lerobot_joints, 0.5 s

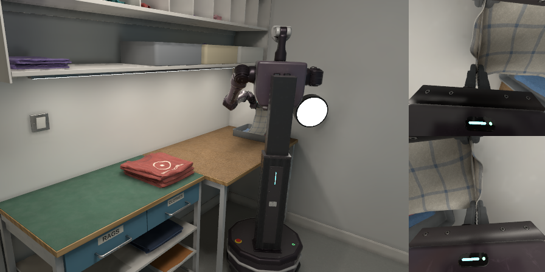R joints 90 -7 -125 58 -72 -41 104, 685 -78 1052, 74 -45 -50, 43 -26 87, 3. L joints 40 13 -35 67 -25 -27 -55, 745 19 1052, 74 -45 -50, -43 26 -87, 4. Torso joints 870. Base. Camera -1872 362 1517, 96 4 -28, 5 -100 3
{"right_j1.pos": 90.1, "right_j2.pos": -7.3, "right_j3.pos": -124.7, "right_j4.pos": 57.5, "right_j5.pos": -72.4, "right_j6.pos": -41.0, "right_j7.pos": 104.0, "right_grip.pos": 3, "left_j1.pos": 40.2, "left_j2.pos": 12.6, "left_j3.pos": -34.7, "left_j4.pos": 66.6, "left_j5.pos": -25.3, "left_j6.pos": -27.0, "left_j7.pos": -54.8, "left_grip.pos": 4, "t1.pos": 870.5, "forward.pos": 0.0, "left.pos": 0.0, "turn_left.pos": 0.0}

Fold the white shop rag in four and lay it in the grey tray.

{"right_j1.pos": 83.3, "right_j2.pos": -7.7, "right_j3.pos": -123.6, "right_j4.pos": 49.8, "right_j5.pos": -67.0, "right_j6.pos": -45.1, "right_j7.pos": 98.1, "right_grip.pos": 1, "left_j1.pos": 41.8, "left_j2.pos": 9.7, "left_j3.pos": -37.2, "left_j4.pos": 57.3, "left_j5.pos": -21.8, "left_j6.pos": -20.9, "left_j7.pos": -58.4, "left_grip.pos": 3, "t1.pos": 869.6, "forward.pos": 0.0, "left.pos": 0.0, "turn_left.pos": 0.0}
